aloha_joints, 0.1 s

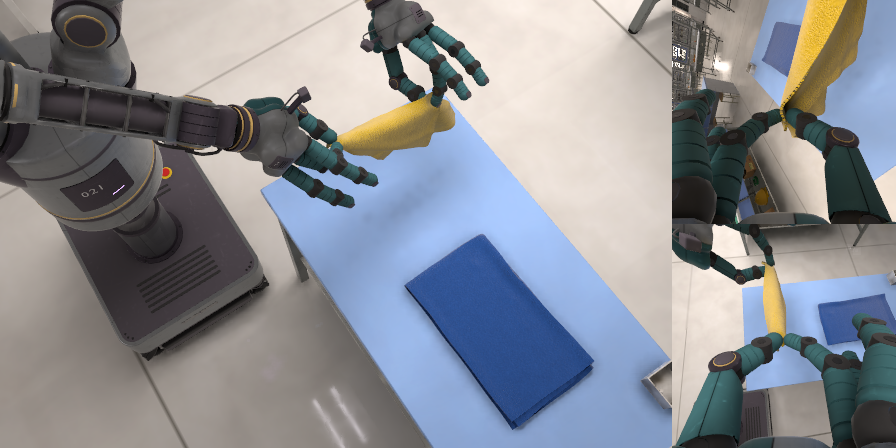R joints -35 46 15 106 10 8 40, 496 483 1199, 10 67 -73, 99 -13 2, 0, tips 0 -17 232, 37 124 232, 0 12 234, -37 124 232. L joints 64 23 -12 112 -95 -51 59, 475 764 1100, 81 -1 -59, -53 -43 -73, 1, tips 0 18 233, 37 -124 232, 0 -12 236, -37 -125 232. Torso joints 212. Camera 1093 176 2396, -34 17 -93, 54 84 -5
[1.110, 0.399, -0.214, 1.948, -1.665, -0.894, 1.026, 0.01, 0.000, 0.018, 0.233, 0.037, -0.124, 0.232, 0.000, -0.012, 0.236, -0.037, -0.125, 0.232, -0.611, 0.799, 0.259, 1.857, 0.166, 0.146, 0.700, 0.00, 0.000, -0.017, 0.232, 0.037, 0.124, 0.232, 0.000, 0.012, 0.234, -0.037, 0.124, 0.232, 0.212]

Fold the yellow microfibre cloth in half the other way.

[1.084, 0.365, -0.235, 1.923, -1.762, -0.861, 1.030, 0.00, 0.000, 0.003, 0.226, 0.037, -0.124, 0.232, 0.000, 0.013, 0.225, -0.037, -0.125, 0.231, -0.572, 0.823, 0.291, 1.862, 0.153, 0.158, 0.669, 0.00, 0.000, -0.006, 0.228, 0.037, 0.125, 0.232, 0.000, -0.003, 0.228, -0.037, 0.125, 0.232, 0.212]
